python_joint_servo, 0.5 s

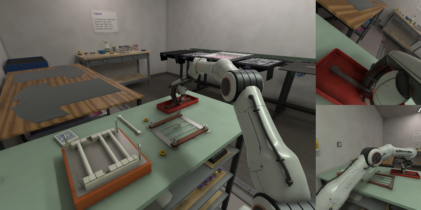R joints 32 45 53 8 61 -60, 781 -341 27, 1 -1 -100, 100 3 1, 8, tips 22 53 175, 33 82 177, 9 82 177, -15 61 79, -31 60 72. Torso joints 351. Base. Camera 57 355 468, 73 -53 -42, -60 -80 -2
arm.servo_j([0.556, 0.780, 0.926, 0.144, 1.067, -1.053])
arm.gripper.move(0.008)
arm.move_thumb(0.022, 0.053, 0.175)
arm.move_index(0.033, 0.082, 0.177)
arm.move_middle(0.009, 0.082, 0.177)
arm.move_ring(-0.015, 0.061, 0.079)
arm.move_little(-0.031, 0.060, 0.072)
torso.move(0.351)
base.move(0.000, 0.000, 0.000)

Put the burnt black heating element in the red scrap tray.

arm.servo_j([0.557, 0.777, 0.939, 0.153, 1.054, -1.057])
arm.gripper.move(0.000)
arm.move_thumb(0.021, 0.056, 0.175)
arm.move_index(0.033, 0.080, 0.177)
arm.move_little(-0.030, 0.059, 0.072)
